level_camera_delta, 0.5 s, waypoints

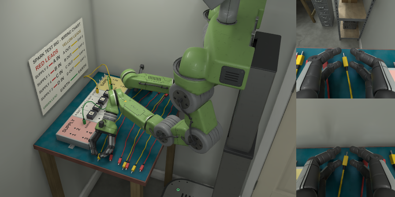R -2 1064 1401, 28 65 71, 93 -1 -36, 18, tips 18 -17 147, 18 17 147, -18 17 147, -18 -17 146. L -195 1065 898, -27 65 -71, -93 0 36, 19, tips 18 18 146, 18 -17 147, -18 -17 146, -18 17 146. Base. Camera 1092, 1 64 77, 100 -2 0

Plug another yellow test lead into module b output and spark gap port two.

R500500500500500500499t500500501i500500500m500501500r500500500 L501500501500500500500t500500500i500500500m500515494r500486494 B500500500
